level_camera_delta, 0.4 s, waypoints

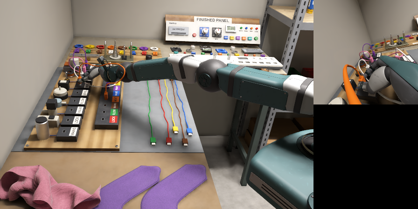R -275 547 1145, -88 48 -4, -4 1 100, 5, tips 16 33 124, 16 61 125, 7 45 63. Base. Camera 608, 3 49 87, 100 -6 0

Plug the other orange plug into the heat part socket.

R499500499500500500495t501513496i502487496m500500500 B500500500
